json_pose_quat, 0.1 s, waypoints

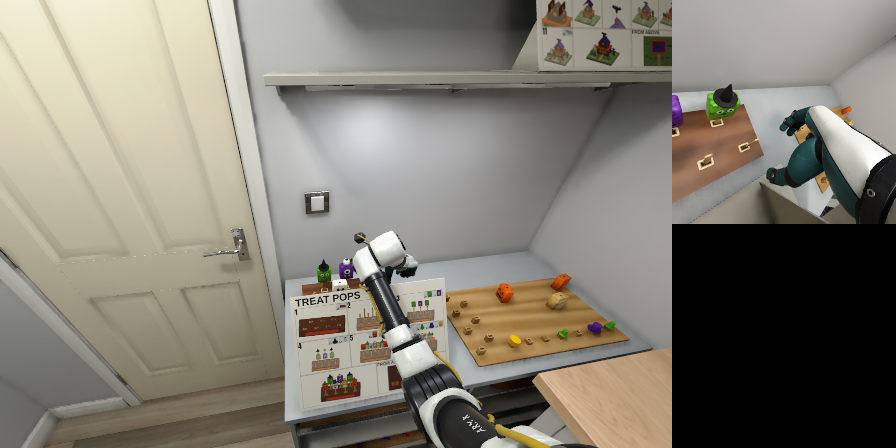R 521 -432 182, 1 0 -100, 43 -90 0, 63, tips 15 8 124, 24 86 126, 6 86 125, -10 40 66, -21 39 60. Base. Head -23 33. Camera 75 -33 759, 77 -33 -54, -40 -92 0
{"arm": {"position": [0.521, -0.432, 0.182], "rotation": [0.002, 0.976, 0.219, 0.002], "gripper": 0.063, "thumb": [0.015, 0.008, 0.124], "index": [0.024, 0.086, 0.126], "middle": [0.006, 0.086, 0.125], "ring": [-0.010, 0.040, 0.066], "little": [-0.021, 0.039, 0.060]}, "base": [0.000, 0.000, 0.000], "head": [-0.409, 0.574]}

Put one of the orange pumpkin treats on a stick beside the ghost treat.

{"arm": {"position": [0.521, -0.434, 0.180], "rotation": [0.000, 0.976, 0.216, 0.003], "thumb": [0.015, 0.007, 0.124], "index": [0.024, 0.087, 0.125], "middle": [0.006, 0.087, 0.125], "ring": [-0.010, 0.041, 0.066], "little": [-0.021, 0.039, 0.059]}, "base": [-0.004, -0.023, 0.002]}
